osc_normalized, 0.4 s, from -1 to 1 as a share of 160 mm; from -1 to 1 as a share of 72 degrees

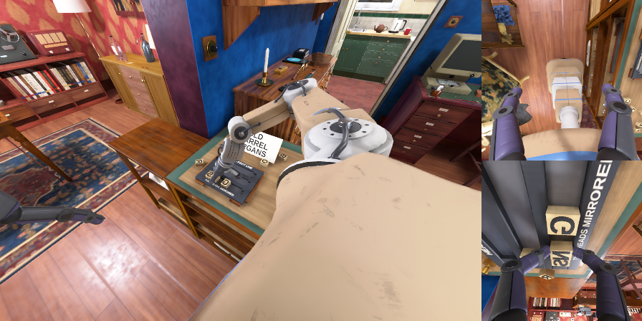R 394 -402 44, 41 -1 -91, 0 100 0, 31, tips 0 -25 145, 0 23 145. L 345 30 339, 0 0 -100, 0 -100 0, 126, tips 0 75 146, 0 -74 147. Base. Head -58 45. Camera 61 -72 612, 37 -60 -71, -85 -53 0

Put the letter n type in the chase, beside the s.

[0.002, 0.000, -0.002, 0.000, 0.000, 0.000, 0.40, 0.000, -0.095, 0.025, 0.000, 0.127, 0.037, -0.002, 0.001, 0.000, 0.000, 0.000, 0.000, -1.00, 0.000, 0.000, 0.000, 0.000, 0.000, 0.000, 0.000, 0.000, 0.000, 0.000, 0.000]
